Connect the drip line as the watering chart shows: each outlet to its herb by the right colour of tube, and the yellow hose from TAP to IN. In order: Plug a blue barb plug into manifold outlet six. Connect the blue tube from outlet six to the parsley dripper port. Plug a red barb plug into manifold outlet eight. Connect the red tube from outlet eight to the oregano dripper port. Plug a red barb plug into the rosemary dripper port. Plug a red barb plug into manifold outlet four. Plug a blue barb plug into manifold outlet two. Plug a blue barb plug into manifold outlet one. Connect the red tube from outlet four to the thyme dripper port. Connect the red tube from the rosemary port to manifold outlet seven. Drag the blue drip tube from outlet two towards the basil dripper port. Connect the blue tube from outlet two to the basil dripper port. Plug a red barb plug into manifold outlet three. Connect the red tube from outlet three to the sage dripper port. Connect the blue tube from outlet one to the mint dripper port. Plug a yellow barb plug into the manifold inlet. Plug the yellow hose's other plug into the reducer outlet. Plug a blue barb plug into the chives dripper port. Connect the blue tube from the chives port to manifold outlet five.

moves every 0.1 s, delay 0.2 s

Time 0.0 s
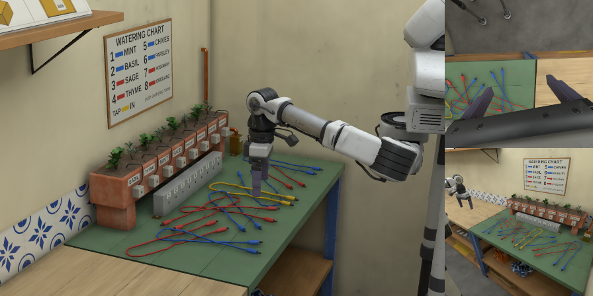C520 R525681660499600500476500403110e596643606

hold
B503497496
B509490486
B518479472
B525470460
B530465453
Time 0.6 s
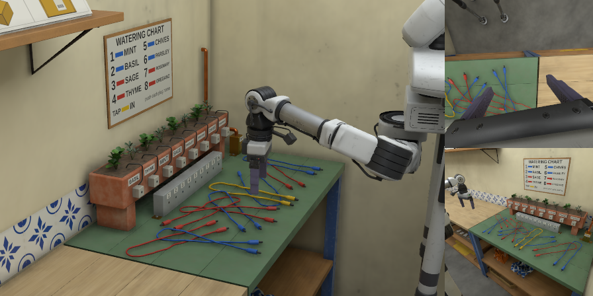C520 R524681666499600500474500403110e594643609

B530464452
B527467456
B521474466
B514485479
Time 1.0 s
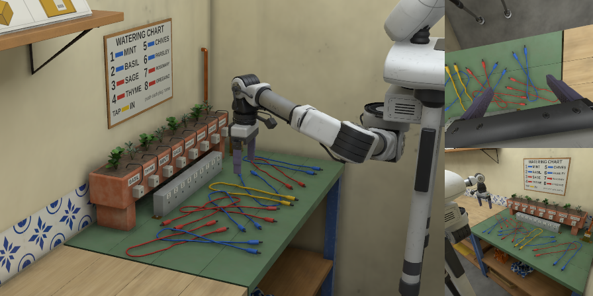C520 R516681709499600500460500408110e576643644

hold
hold
hold
hold
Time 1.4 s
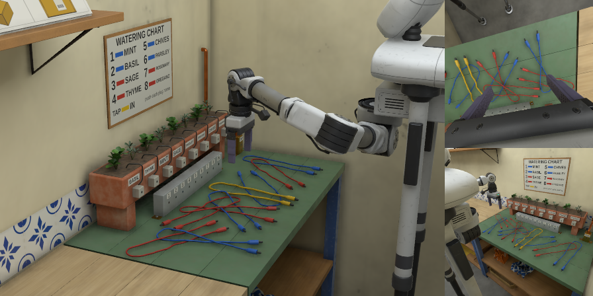C520 R514681720499600500457500410110e572643654

hold
hold
hold
hold
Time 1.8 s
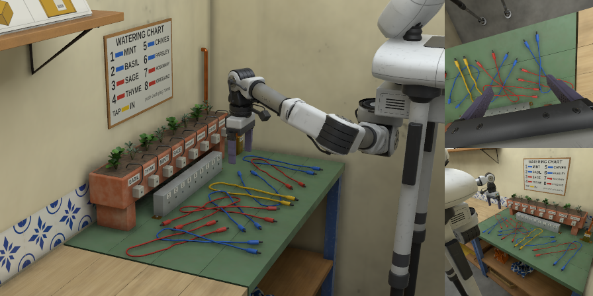C520 R515681719499600500457500410110e573643653

R501501502501500500500
R503502506503499499500
R505503510506498498500e501502499
R507504516508497496500e502499499
R511504521511496495500e503501498
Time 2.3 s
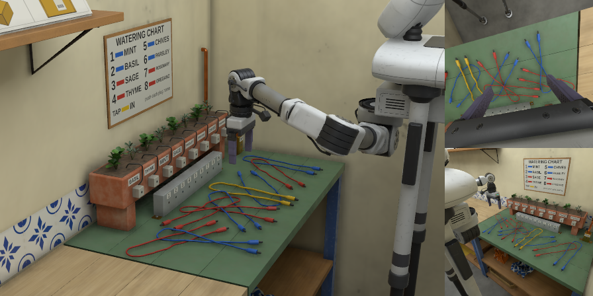C520 R516682721500600503458503409110e573644652

R513503526514495494500e503504497
R516502529516494492500e503507496
R518500533518492490500e504508495
R520497538520490488500e505507495
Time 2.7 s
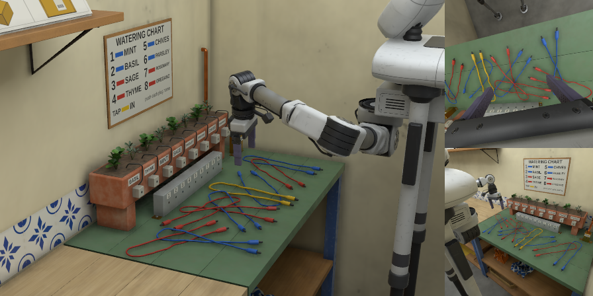C520 R520683730507598519464521409110e574645651

R521492541522488486500e505507495
R522486542524487483500e505509495
R521479543525485480500e506510494
R519473542526482477500e508509494
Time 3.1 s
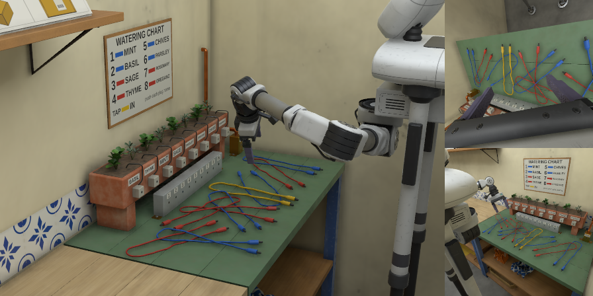C520 R529681746520586548484551415110e575647650

R515466540526480473500e508512493
R510460536526479469500e507513494
R503457531526478465500e508512494
R494455525525478462500e508513493
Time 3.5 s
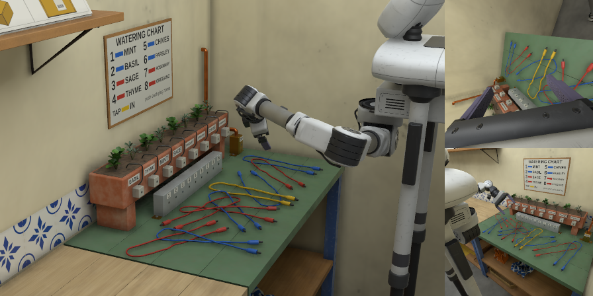C520 R537669762528554579526575439110e578651647

R486455517525477459500e510513493
R477459509524477455500e510515493
R469466502523477451500e510515494
R463475495522478448500e510517494
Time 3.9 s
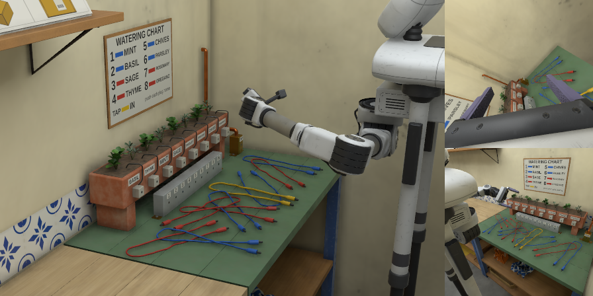C520 R534651772517510598579558480110e582656645

R459488489520479446500e511517494
R458501485519481444500e510516495
R459517482518482442500e511515495
R464531482517483441500e511514496
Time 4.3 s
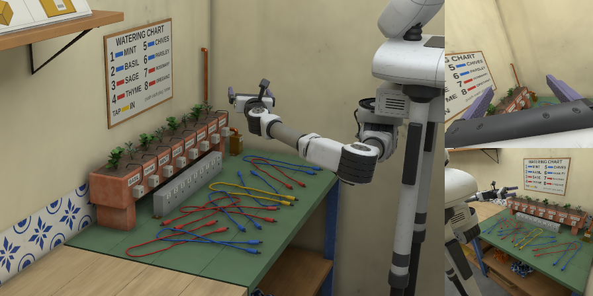C520 R521642771488483598599499512110e585660643

R471544483515485440500
R481556487513487439500
R492564493512488437500e501515499
R504569501509489437500e494516502
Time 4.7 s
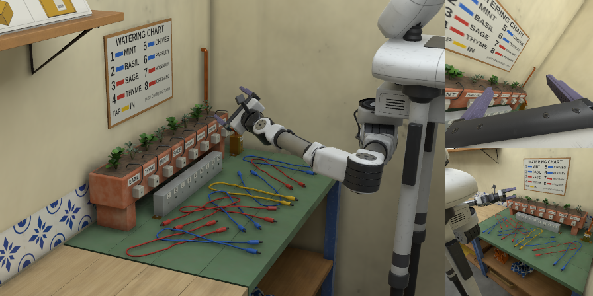C520 R505656763450493586550416522110e589666641

R513567508506491440500e487512504
R518560514502492445500e478507507
R520552517498492451500e470504511
R520545517494491457500e464502516
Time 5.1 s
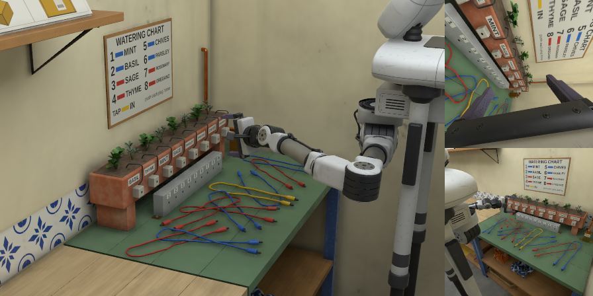C520 R507683764448532580464408514110e585672642

R518537516491491462500e461500519
R517530515490490467500e460499523
R517525513489490471500e462500524
R515521510488489475500e466500523
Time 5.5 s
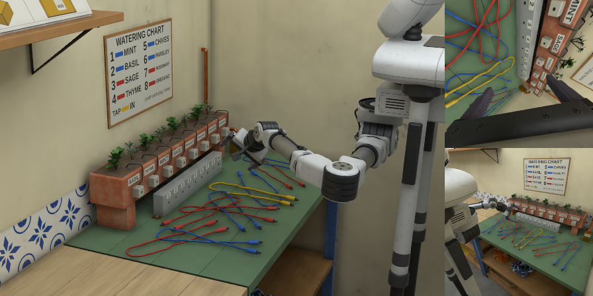C520 R515701771469565569417446512110e570673650

R515517508488489479500e469500524
R514513507489490483500e474499521
R513511505489491485500e476501521
R511508503490492488500e480500520
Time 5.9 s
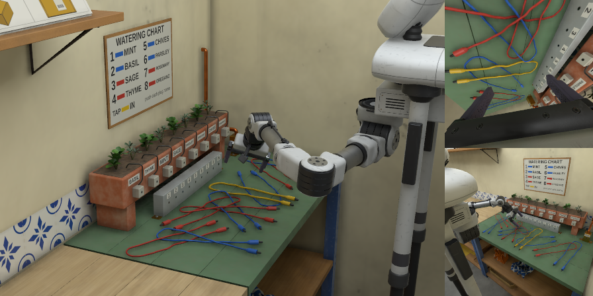C520 R521709775484583553402479504110e557673660

R510506502491493490500e484500516
R508504501492494492500e487500513
R506503501493495494500e489501511
R504502501495497496500e492500509
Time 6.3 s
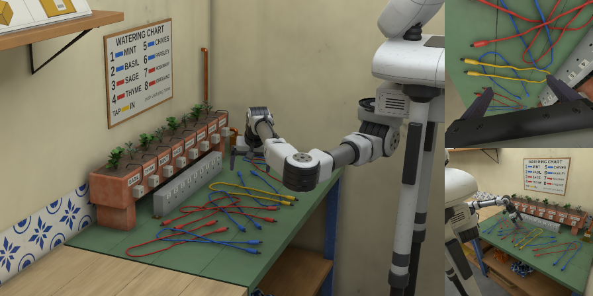C520 R525712776493591541400494496110e552673666

R503501501497498498500e495500506
hold
hold
R500500500
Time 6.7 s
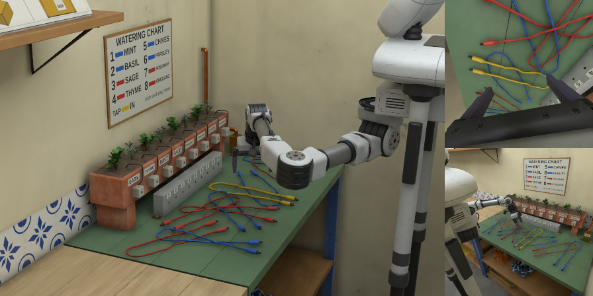C520 R528713777497594534400500490110e548673670

hold
R500500500500500500460
R499501508500500500460
R497502518500500500460
R495505532
R493508543500499500460e474498538
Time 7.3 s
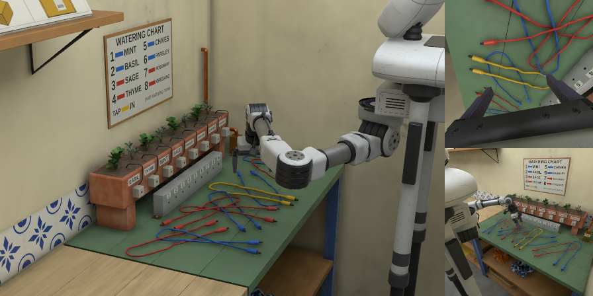C520 R527714779497594534400500491109e546673673

R492511553500499500460e471498548
R491513557500499501460e473501552
R491513560501500501460e476501556
R491514560501499501460
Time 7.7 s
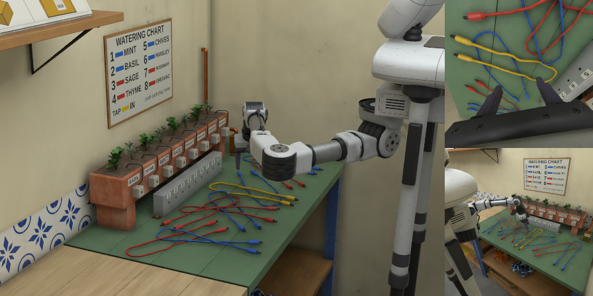C520 R525717794497594534401501490070e538673686

R491516559500499500461
R491516558
R492518553e493504553
R493518546501499501500
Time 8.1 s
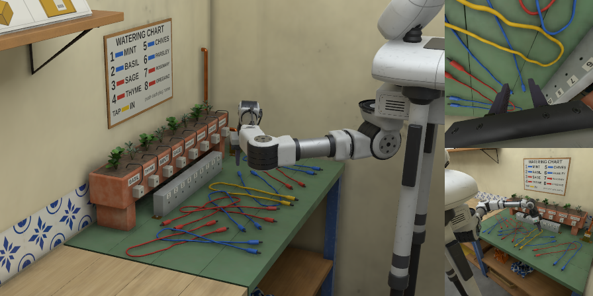C520 R522723822497594534401501489024e529675715

R495516534
R497515523
R497509512
hold
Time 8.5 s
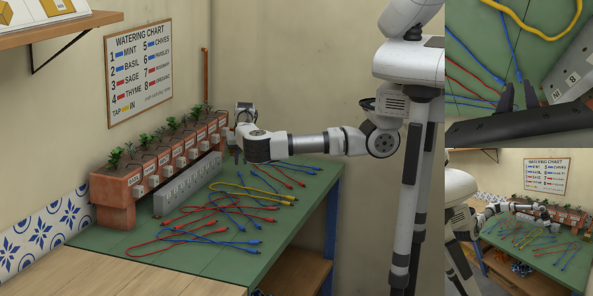C520 R520730839496594534401500488021e529678730

hold
hold
hold
hold
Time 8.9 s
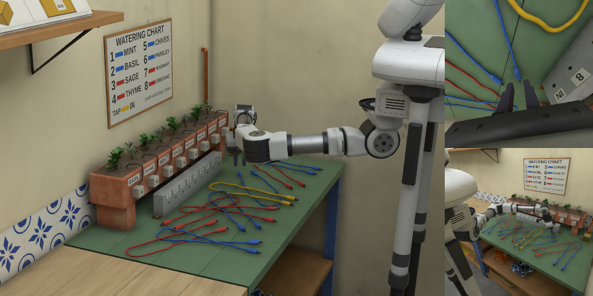C520 R520732841496594534401500488021e529678731

hold
R500507501
R500515502501501500500
R500520502
R500519501501501501500
R500516501
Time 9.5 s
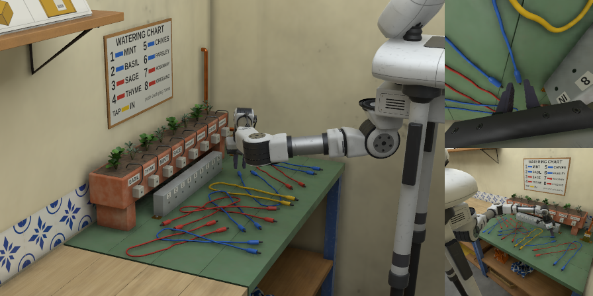C520 R520737842497594535401501489021e529681731

R500512500e501504499
R500506500
hold
hold
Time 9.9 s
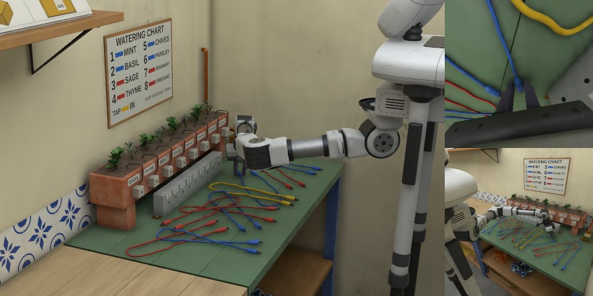C520 R520742842496593536401500489021e530683731

R500500500500500500479
hold
hold
hold
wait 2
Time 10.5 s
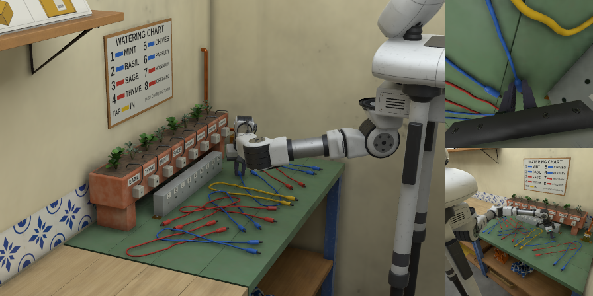C520 R520742842496593536401500489013e530684731

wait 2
R500489499
R499475499500499500500
R498456497500493500500e497476496
R497444493500487500500e496466497
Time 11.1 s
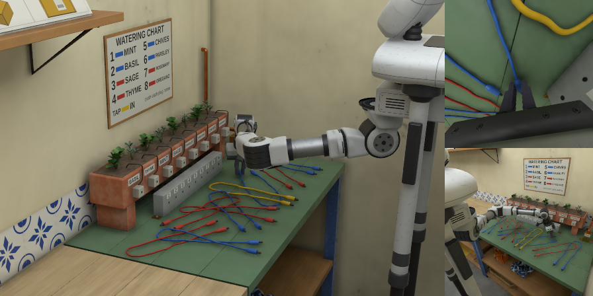C520 R519737842495593536401499489012e529682731

R494438485500480500500e497462491
R491441476499475499500
R485454461499471500500
R480473446499469500500e504479460
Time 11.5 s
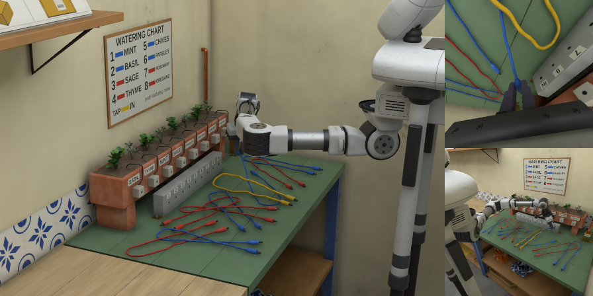C520 R517713836487593533407500464012e528667727

R476492438499468500500e506489453
R476506437499469499500e508497454
R480528446499471499500
R484544458499474500500
